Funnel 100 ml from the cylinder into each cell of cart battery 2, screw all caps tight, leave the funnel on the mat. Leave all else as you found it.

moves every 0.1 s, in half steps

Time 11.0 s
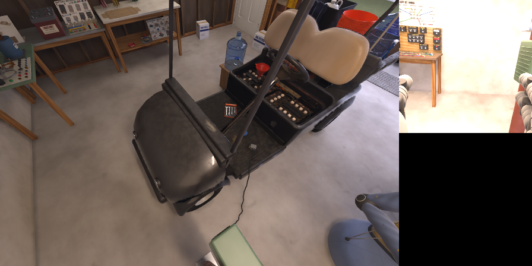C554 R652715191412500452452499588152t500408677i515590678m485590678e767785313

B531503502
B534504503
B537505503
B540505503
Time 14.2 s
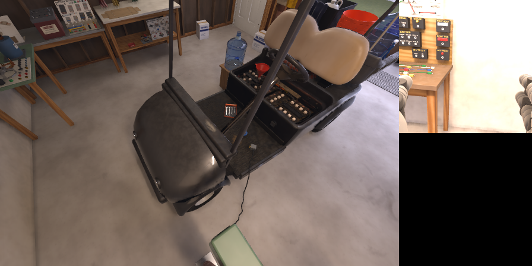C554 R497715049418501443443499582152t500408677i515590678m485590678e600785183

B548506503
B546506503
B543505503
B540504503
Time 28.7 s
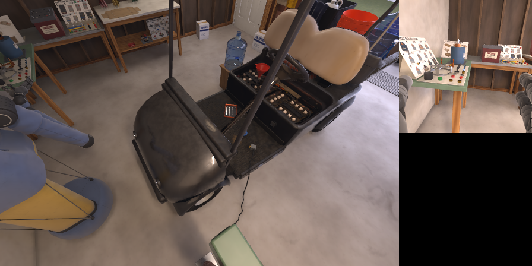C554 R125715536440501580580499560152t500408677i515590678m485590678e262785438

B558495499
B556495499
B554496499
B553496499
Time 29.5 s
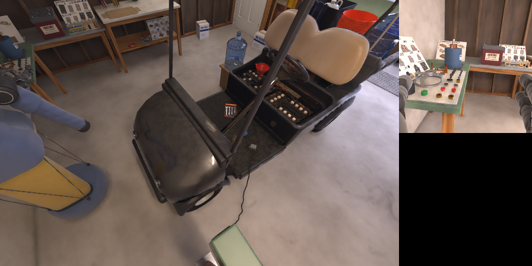C554 R103715577441501581581499559152t500408677i515590678m485590678e239785478

B541497499
B539497499
B536497499
B533497500
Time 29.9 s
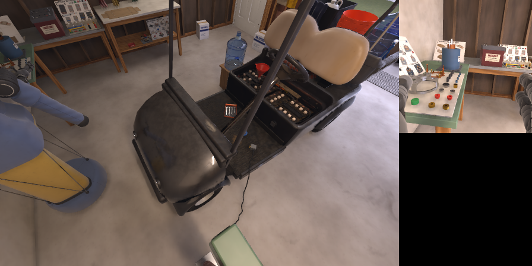C554 R094715592441501581581499559152t500408677i515590678m485590678e231785493

B530498500
B527498499
B523498499
B520498500
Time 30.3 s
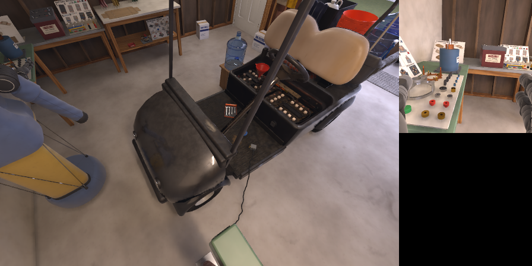C554 R089715602441501581581499559152t500408677i515590678m485590678e225785503

B518498500
B515499499
B511499500
B508499500
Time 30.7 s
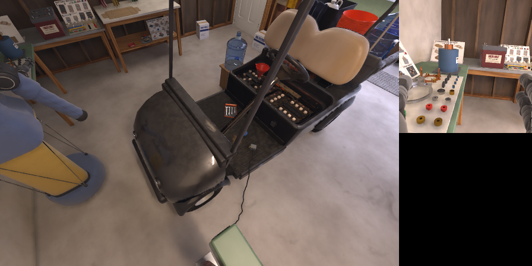C554 R086715607441501581581499559152t500408677i515590678m485590678e221785509

B505500500
hold
B503500498
B507499495
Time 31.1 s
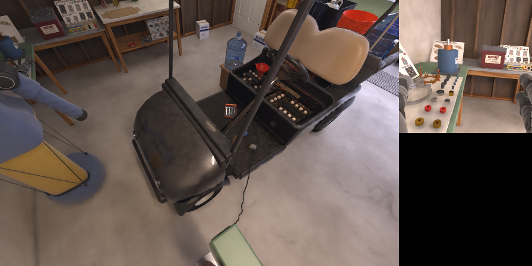C554 R086715608442500581581499558152t500408677i515590678m485590678e220785511

B511499492
B515499489
B519499486
B524499483
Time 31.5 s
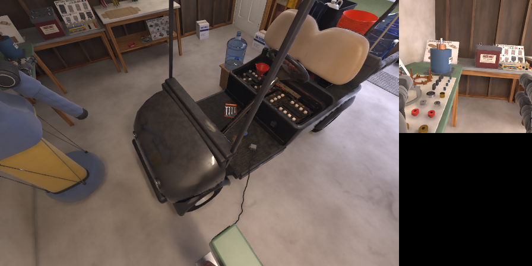C554 R089715618445501583583499555152t500408677i515590678m485590678e220785515

B528498480
B532497477
B536497475
B539497472
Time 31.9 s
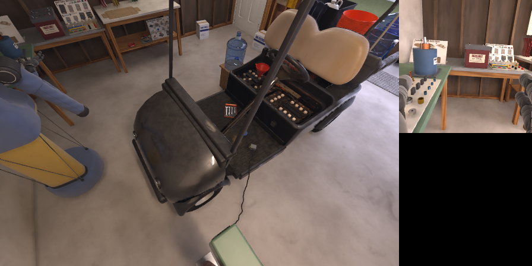C554 R097715636451501587587499549152t500408677i515590678m485590678e220785523

B543497470
B546497468
B549496465
B552495463
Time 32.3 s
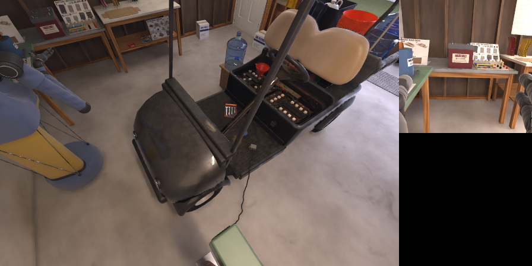C554 R109715660460501592592499540152t500408677i515590678m485590678e220785534

B555495462
B557495460
B559495458
B560495457
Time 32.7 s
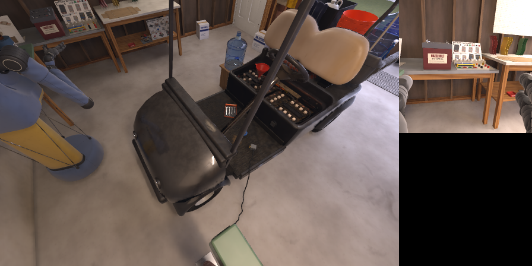C554 R128715687472501596596499528152t500408677i515590678m485590678e221785548

B562494456
B563494456
B564494455
B565494454
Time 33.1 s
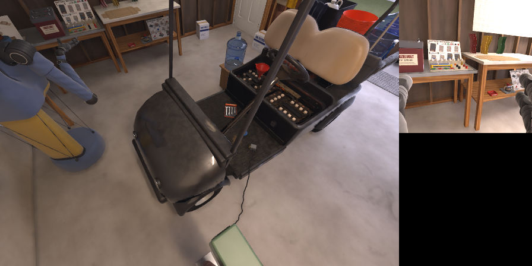C554 R152715715486501599599499514152t500408677i515590678m485590678e226785564

B565494454
B565494454
B564494455
B564494455
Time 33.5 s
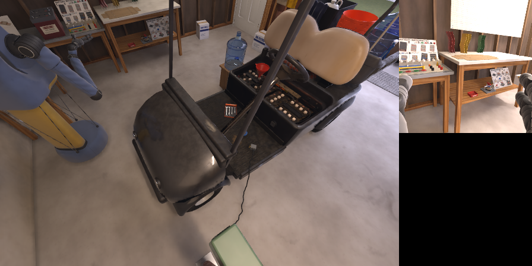C554 R181715739500501600600499500152t500408677i515590678m485590678e232785579

B563494455
B561494457
B560494458
B558495459
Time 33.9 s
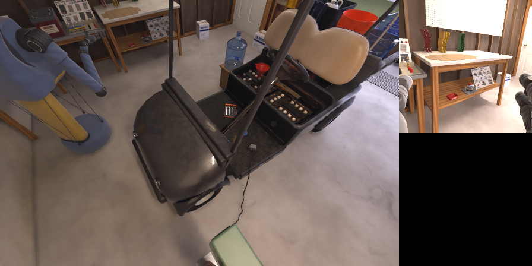C554 R211715757514501599599499486152t500408677i515590678m485590678e240785592

B556495460
B554495462
B551496464
B548496466
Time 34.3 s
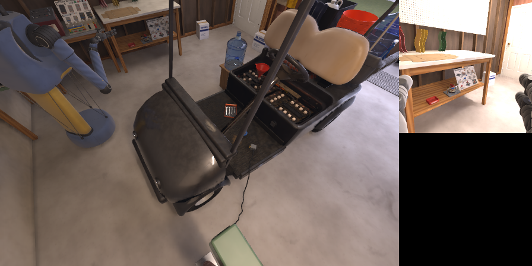C554 R238715770525501597597499475152t500408677i515590678m485590678e248785603

B545496468
B542497471
B538497473
B535497475
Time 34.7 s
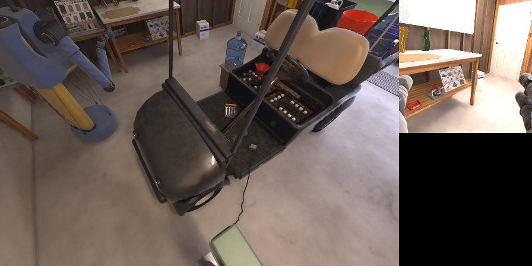C554 R260715778534501594594499466152t500408677i515590678m485590678e256785611

B531498478
B527498481
B523498484
B518499487
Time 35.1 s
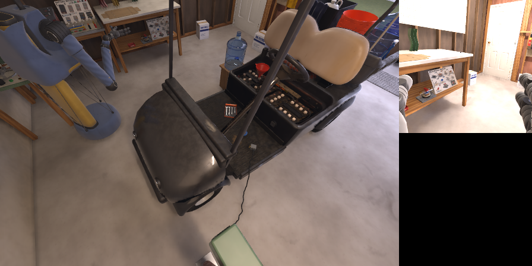C554 R275715782539501592592499461152t500408677i515590678m485590678e261785615

B514499490
B510499494
B505500497
hold
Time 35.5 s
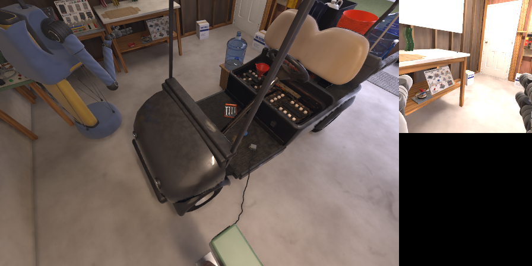C554 R279715783541501591591499459152t500408677i515590678m485590678e263785617

hold
hold
hold
hold
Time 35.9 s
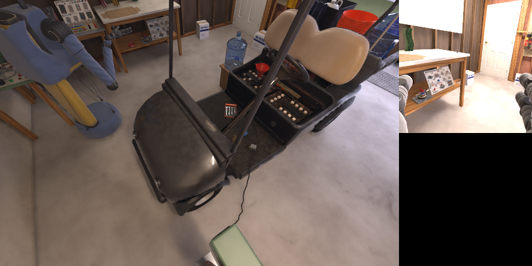C554 R279715783541501591591499459152t500408677i515590678m485590678e263785617

B502500499
B506500497
B511500494
B516500492
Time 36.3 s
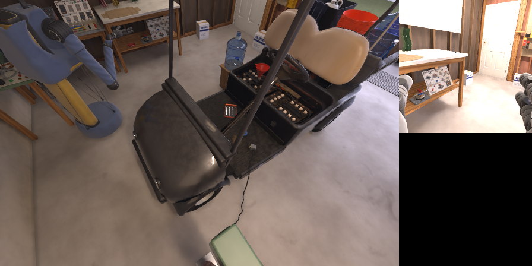C554 R282715784542500591591499458152t500408677i515590678m485590678e264785619

B521500490
B526500487
B530499485
B535499483
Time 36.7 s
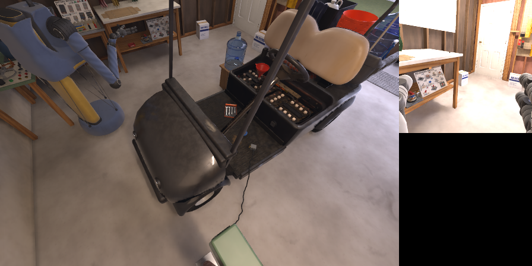C554 R295715790546501589589499454152t500408677i515590678m485590678e269785625

B539500481
B542499479
B546499477
B550499476
